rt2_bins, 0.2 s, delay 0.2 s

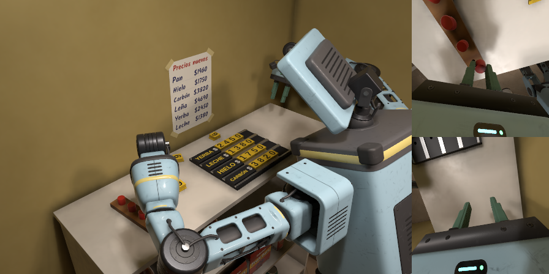R 614 -253 114, -5 34 -94, 99 13 0, 44. L 362 493 75, 0 -1 -100, -42 -91 1, 23. Base. Camera -335 820 766, 70 -50 -52, -59 -81 -1

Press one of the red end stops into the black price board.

0 128 128 128 128 128 128 154 137 82 129 129 128 106 223 128 128 128
